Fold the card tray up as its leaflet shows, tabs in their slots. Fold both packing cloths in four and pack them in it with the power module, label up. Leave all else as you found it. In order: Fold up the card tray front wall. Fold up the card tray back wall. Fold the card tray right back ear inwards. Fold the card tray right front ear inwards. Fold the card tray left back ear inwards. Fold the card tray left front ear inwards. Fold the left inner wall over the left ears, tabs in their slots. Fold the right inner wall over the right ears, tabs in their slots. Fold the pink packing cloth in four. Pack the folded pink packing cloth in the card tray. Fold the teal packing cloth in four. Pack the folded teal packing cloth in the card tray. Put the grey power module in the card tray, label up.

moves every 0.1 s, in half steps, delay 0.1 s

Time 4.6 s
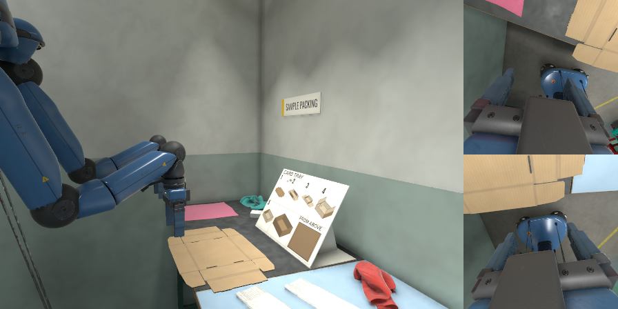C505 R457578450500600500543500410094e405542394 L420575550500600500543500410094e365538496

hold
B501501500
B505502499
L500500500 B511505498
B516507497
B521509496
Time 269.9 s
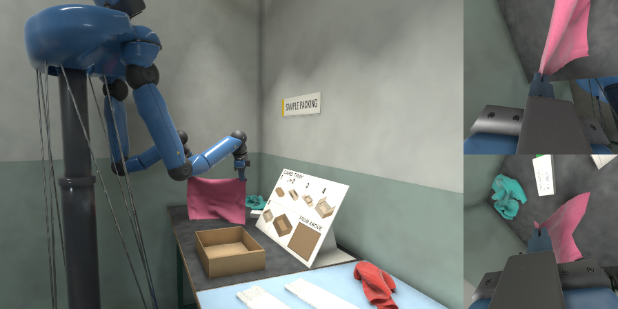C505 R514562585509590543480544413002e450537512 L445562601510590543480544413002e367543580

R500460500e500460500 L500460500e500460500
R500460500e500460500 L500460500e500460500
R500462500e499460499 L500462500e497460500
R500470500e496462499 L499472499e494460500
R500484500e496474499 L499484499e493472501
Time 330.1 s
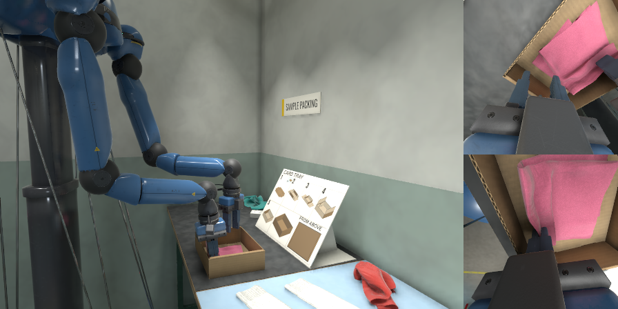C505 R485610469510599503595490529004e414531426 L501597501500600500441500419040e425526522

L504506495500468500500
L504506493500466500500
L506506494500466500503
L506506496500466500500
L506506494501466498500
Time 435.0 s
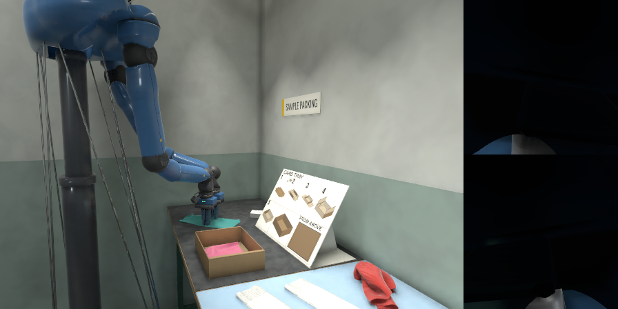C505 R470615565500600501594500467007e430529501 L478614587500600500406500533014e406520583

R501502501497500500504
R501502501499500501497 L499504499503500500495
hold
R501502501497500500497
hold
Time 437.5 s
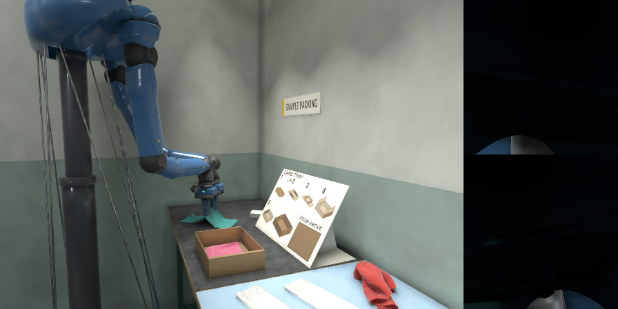C505 R470601565500600501594500467003e428529498 L478600587500600499406501534010e399523583

R501458501 L499462499
R501458501 L499462499
R500460503 L499464499
R500476503 L497478500
R501490501
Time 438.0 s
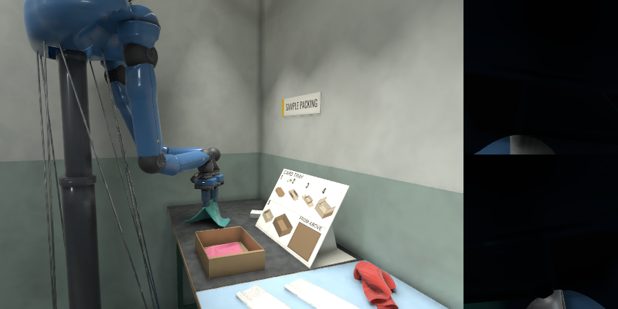C505 R470590565500600501594500467003e428529497 L478590587500600499406501534010e398524583

hold
L499500499
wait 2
L499502499
L499506499501498501510
L499506499
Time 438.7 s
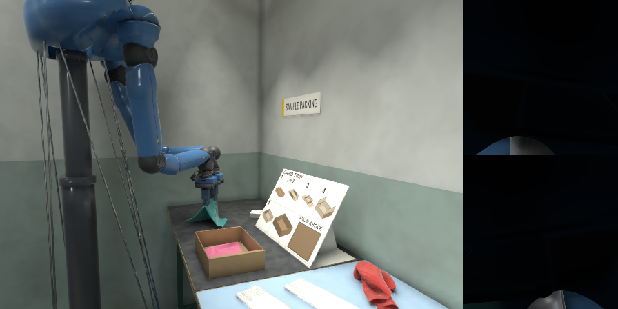C505 R470590565500600500594500467003e428529497 L477590587500600499406500534010e398524583

R500496503 L497506500501498499520
L497506500
L497502500
L494486503
L493470507
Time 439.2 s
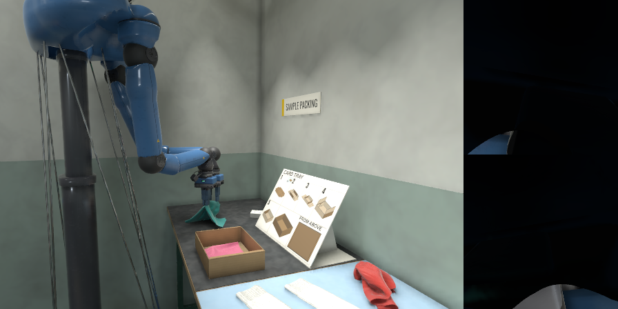C505 R470590565500600500594500467003e428529497 L477591587500600499406500533030e398524583

L493464507
L487472507501500499495
L469496506496500493500
L455518504487500488490
L446526501486500486500
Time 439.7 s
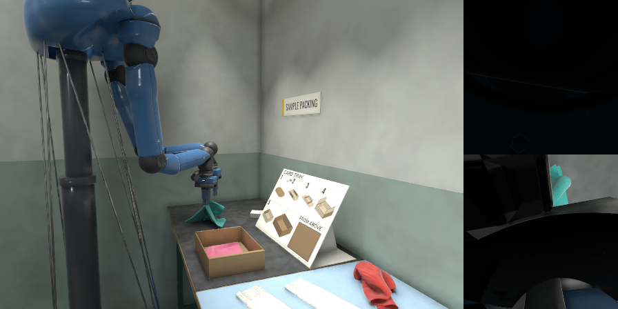C505 R470590565500600500594500467003e428529498 L472586589504600496406505533023e388527584

L446526501487500485495
L448526503486500486500
L455528501486502486497
L472534495491502486500
L484538491495500487497
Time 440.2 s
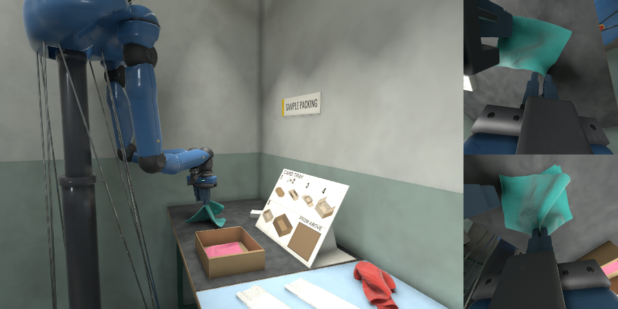C505 R470590566500600500594500467003e428529498 L459592589516597484408520532012e372529583

L490540490497498489500
L490542490497500489500
L488540489497500489500
L490534490496500490500
L494518494
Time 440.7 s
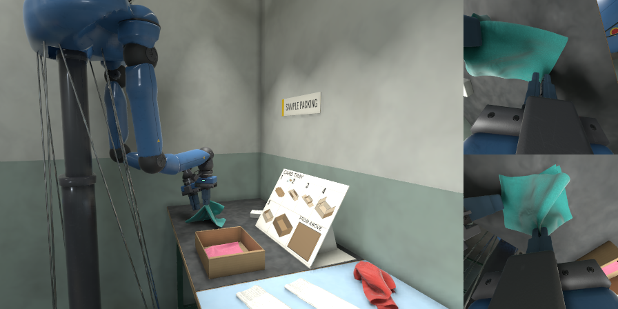C505 R470590566500600500594500467003e428529498 L456605586527594480411533531008e364530581

L497506497501500499503
L501500499500500500503
L501498499500500500503
L500500500500500500503
L499500501500500500503
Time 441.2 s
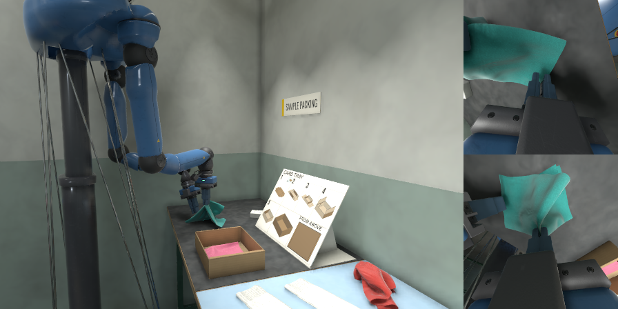C505 R470590566500600500594500467003e428529498 L455606585529593479411534531011e363530581

L500498500500500500497
hold
L500500500
hold
hold
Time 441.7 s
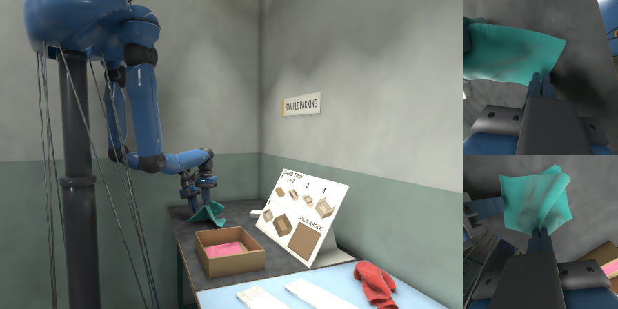C505 R470590566500600500594500467003e428529498 L455606586529593479411534531007e363530581

R500504500 L503510491
R499510501 L502518483
R499510501 L504522482
R499510499 L504522482500500500503
R499510499 L503518489500500500503
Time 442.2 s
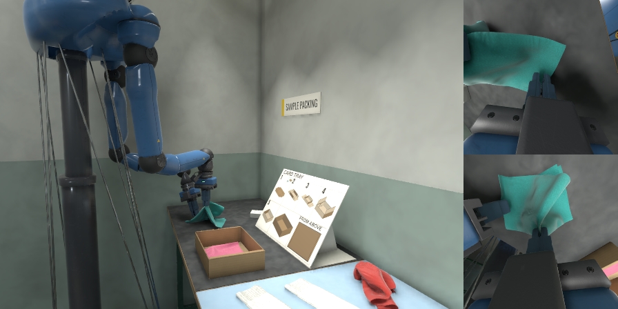C505 R470592566500600500594500467003e428529498 L456610582529594479411534531007e365530581

R499510501 L501512496500500500503
R499508501 L503510500500500500503
R497506500 L500510500500500500497
R499504499
R500502500 L497508500
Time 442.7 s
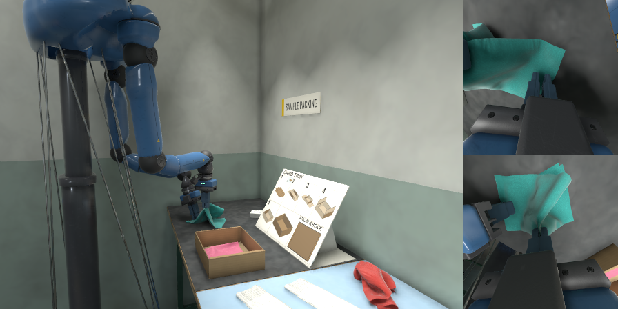C505 R469594566500600500594500467003e428529498 L457613581529593479411534531009e366530581

hold
hold
hold
hold
R496506502 L487506505
R490514504 L475504509
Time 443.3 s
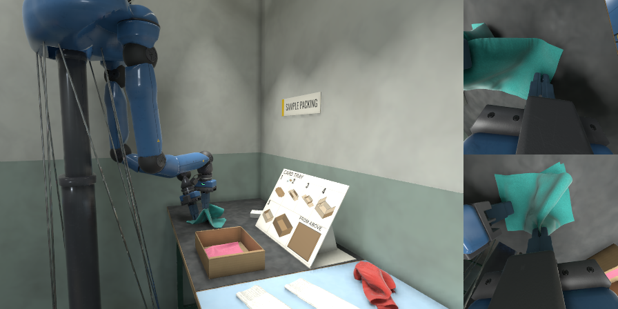C505 R469594566500600500594500467003e428529498 L456613581529593479411534531003e365530581

R487518505 L468504511
R486516503 L468504511
R486516503 L468504511
R487516505 L468504511
R486518503 L469504509
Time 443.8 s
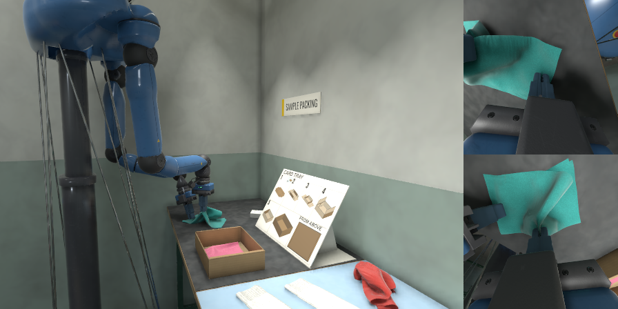C505 R466599567500600500594500467003e427529498 L450613584529593479411535531003e360529580

R485520505 L469504509
R485522505 L471504511
R483522506 L471504511
R483522506 L469504509
R485522505 L470504508
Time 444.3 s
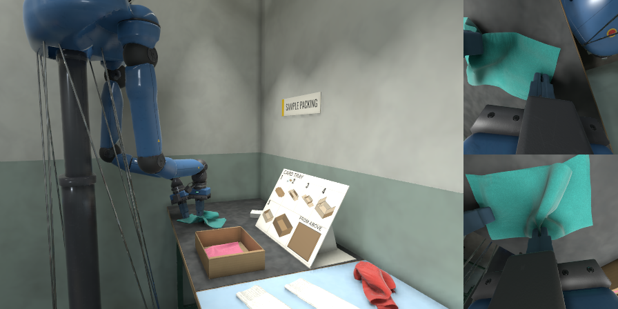C505 R461605568500600500594500467003e427529498 L441613587529593479411534531003e353529577

R486520503 L473504508
R487516505 L479504508
R487516505 L480504506
R487518505 L479504505
R487518505 L479504505
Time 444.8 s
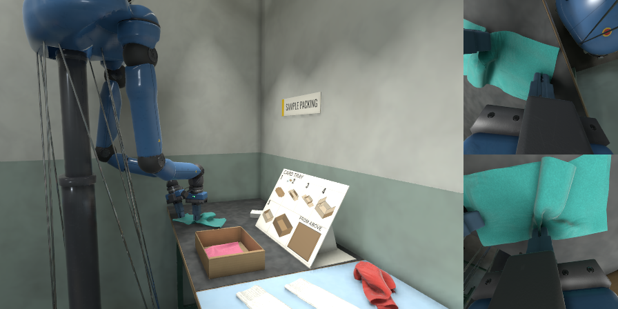C505 R458611569500600500594500467003e427529499 L436613589529593479411534531003e349528575

R489516503 L480504506
R493510502 L486504503
hold
hold
hold
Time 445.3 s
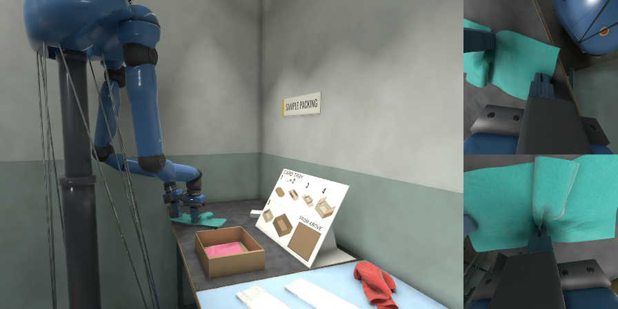C505 R456613570500600500594500467003e427529500 L433613590529593479411534531003e348528574

R500498500500500500510
R500496500500500500505
R499496501500500500511
R499496501
R500496500500500500513
R501496499
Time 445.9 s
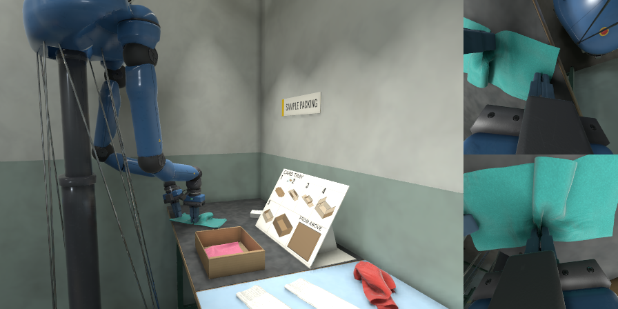C505 R455612570500600500594500467022e427529499 L433613590529593479411534531003e348528574

R501492499
R503478500
R506462500
R506456497
R511458500500500500493
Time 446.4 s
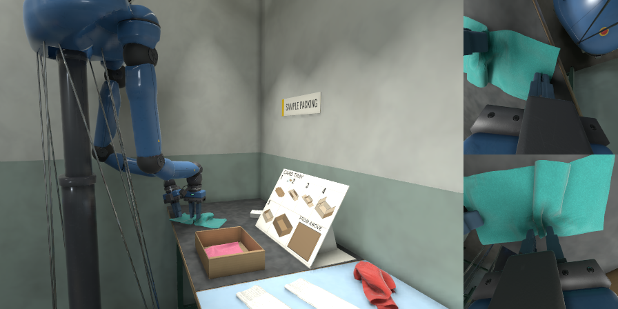C505 R456605569500600500594500467022e426529497 L433613590529593479411534531003e348528574

R541474506
R572488514500500500487
R585494515
R585498515
R570512514
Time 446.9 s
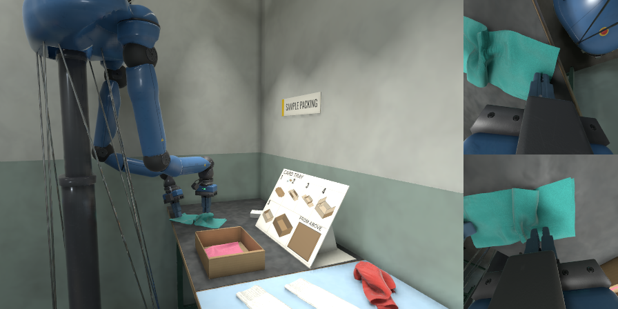C505 R472601572500600500594500467009e431528503 L433613590529593479411534531003e348528574

R553528511
R544534512
R541532512500500500503
R527526506500500500503
R509520503500500497503
